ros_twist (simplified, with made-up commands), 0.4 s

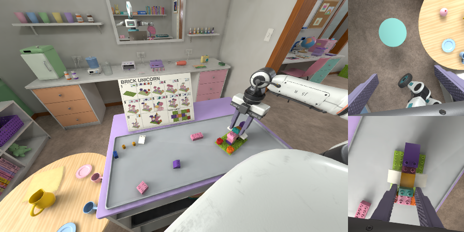R 271 -538 107, 0 0 -100, -100 2 0, 41. L 255 500 179, 0 0 -100, 84 -55 0, 128. Base. Head -37 40. Camera 138 -51 530, 61 -46 -65, -60 -80 0

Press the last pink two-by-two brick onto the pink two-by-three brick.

right_twist: {linear: {x: 0.000, y: 0.004, z: 0.047}, angular: {x: 0.00, y: 0.00, z: 0.00}}
right_gripper: {position: 0.046}
left_twist: {linear: {x: 0.000, y: 0.000, z: 0.000}, angular: {x: 0.00, y: 0.00, z: 0.00}}
left_gripper: {position: 0.128}
cmd_vel: {linear: {x: 0.000, y: 0.000}, angular: {z: 0.000}}
head: {pan: 0.00, tilt: 0.00}
